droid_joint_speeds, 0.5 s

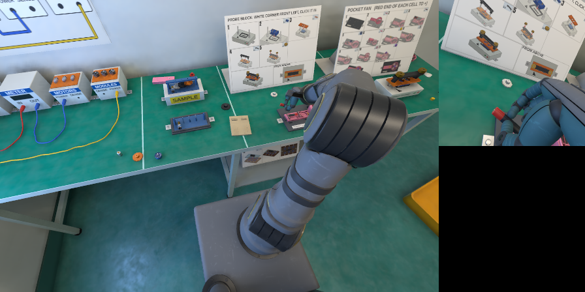R joints 46 9 4 116 44 30 -44, 439 -221 89, 10 25 -96, 90 -44 -2, 0, tips 15 29 91, 16 47 92, 5 37 55. Torso joints 443. Base. Camera 7 142 602, 52 -13 -84, -23 -97 0

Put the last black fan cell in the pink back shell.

[0.31, 0.74, 0.08, -0.75, -0.08, 0.69, -0.60, 0.99, 0.000, 0.000, 0.000, 0.000, 0.000, 0.000, 0.000, 0.000, 0.000, 0.001, 0.000, 0.000, 0.000]
